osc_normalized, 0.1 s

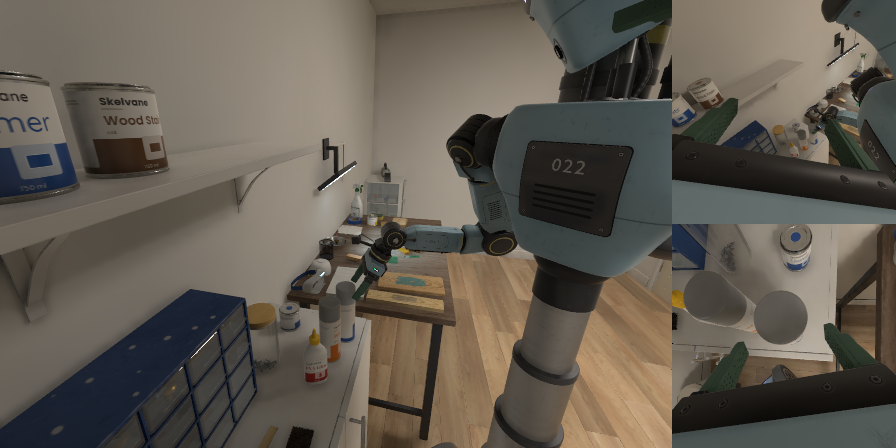R 194 -466 195, 45 -26 -85, -51 -86 -1, 96. L 274 68 827, 10 -97 -22, -90 1 -43, 110. Camera 656 234 708, -46 -82 -34, -87 49 -1

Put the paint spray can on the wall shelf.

[0.040, -0.022, -0.077, 0.000, 0.000, 0.000, -0.75, 0.000, 0.000, 0.000, 0.000, 0.000, 0.000, -1.00]
